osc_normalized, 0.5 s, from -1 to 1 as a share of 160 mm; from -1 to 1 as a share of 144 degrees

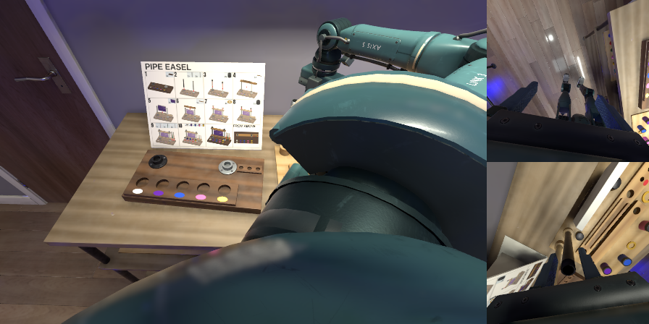R 213 -650 196, 0 1 -100, -98 22 0, 40. L 376 180 337, 0 0 -100, 0 -100 0, 110. Base. Head -56 48. Camera 73 -65 584, 37 -55 -74, -83 -56 0

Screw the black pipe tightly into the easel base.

[-0.001, 0.000, -0.005, 0.000, 0.000, 0.000, 0.96, 0.000, 0.000, 0.000, 0.000, 0.000, 0.000, -1.00, 0.000, 0.000, 0.000, 0.000, 0.000]
